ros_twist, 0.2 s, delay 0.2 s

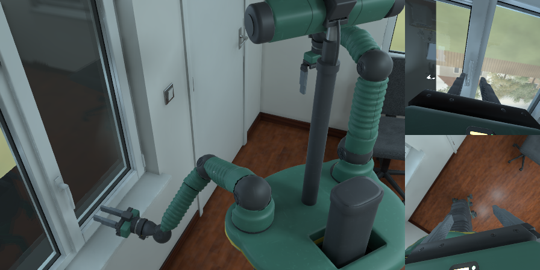R 362 -267 1446, 0 0 -100, 0 -100 0, 110. L 515 599 1070, 72 68 10, -69 72 5, 42. Base. Camera -696 694 2314, 72 -33 -62, -45 -89 -5

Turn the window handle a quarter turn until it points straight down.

finished: true
